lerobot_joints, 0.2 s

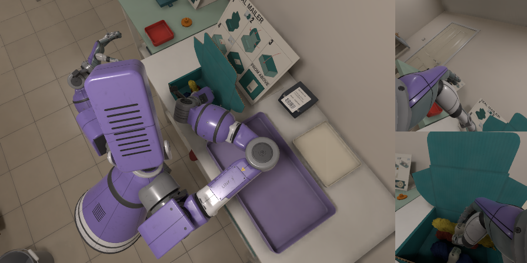R joints 138 7 -96 121 53 -84 140, 437 156 130, 13 47 -87, 98 -20 4, 27, tips 15 25 124, 21 66 125, 3 68 125, -13 67 121. L joints 21 14 88 124 103 -66 30, 288 492 214, 86 -51 2, -48 -81 -33, 96, tips 15 12 123, 21 -106 124, 4 -106 125, -13 -107 122. Torso joints 316. Base. Camera 141 -205 1004, 21 25 -95, 78 -62 0
{"right_j1.pos": 138.4, "right_j2.pos": 7.0, "right_j3.pos": -95.8, "right_j4.pos": 120.9, "right_j5.pos": 52.9, "right_j6.pos": -84.0, "right_j7.pos": 140.2, "right_grip.pos": 28, "right_thumb_x.pos": 15.4, "right_thumb_y.pos": 25.1, "right_thumb_z.pos": 123.8, "right_index_x.pos": 20.8, "right_index_y.pos": 66.0, "right_index_z.pos": 124.9, "right_middle_x.pos": 3.5, "right_middle_y.pos": 68.0, "right_middle_z.pos": 125.0, "right_ring_x.pos": -12.7, "right_ring_y.pos": 67.1, "right_ring_z.pos": 121.4, "left_j1.pos": 20.8, "left_j2.pos": 14.5, "left_j3.pos": 87.8, "left_j4.pos": 124.1, "left_j5.pos": 102.8, "left_j6.pos": -66.5, "left_j7.pos": 30.1, "left_grip.pos": 100, "left_thumb_x.pos": 15.0, "left_thumb_y.pos": 12.0, "left_thumb_z.pos": 123.1, "left_index_x.pos": 21.1, "left_index_y.pos": -105.6, "left_index_z.pos": 124.2, "left_middle_x.pos": 4.0, "left_middle_y.pos": -106.2, "left_middle_z.pos": 125.3, "left_ring_x.pos": -12.6, "left_ring_y.pos": -106.9, "left_ring_z.pos": 121.5, "t1.pos": 315.6, "forward.pos": 0.0, "left.pos": 0.0, "turn_left.pos": 0.0}

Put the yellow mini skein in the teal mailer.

{"right_j1.pos": 137.7, "right_j2.pos": 6.7, "right_j3.pos": -96.2, "right_j4.pos": 120.5, "right_j5.pos": 52.3, "right_j6.pos": -83.7, "right_j7.pos": 140.3, "right_grip.pos": 13, "right_thumb_x.pos": 15.6, "right_thumb_y.pos": 35.1, "right_thumb_z.pos": 121.7, "right_index_x.pos": 20.6, "right_index_y.pos": 60.4, "right_index_z.pos": 123.4, "right_middle_x.pos": 3.8, "right_middle_y.pos": 64.0, "right_middle_z.pos": 123.6, "right_ring_x.pos": -12.7, "right_ring_y.pos": 67.1, "right_ring_z.pos": 121.3, "left_j1.pos": 20.8, "left_j2.pos": 14.5, "left_j3.pos": 87.8, "left_j4.pos": 124.1, "left_j5.pos": 102.8, "left_j6.pos": -66.5, "left_j7.pos": 30.1, "left_grip.pos": 100, "left_thumb_x.pos": 15.0, "left_thumb_y.pos": 12.0, "left_thumb_z.pos": 123.1, "left_index_x.pos": 21.1, "left_index_y.pos": -105.6, "left_index_z.pos": 124.2, "left_middle_x.pos": 4.0, "left_middle_y.pos": -106.2, "left_middle_z.pos": 125.3, "left_ring_x.pos": -12.6, "left_ring_y.pos": -106.9, "left_ring_z.pos": 121.5, "t1.pos": 315.6, "forward.pos": 0.0, "left.pos": -0.1, "turn_left.pos": 0.0}
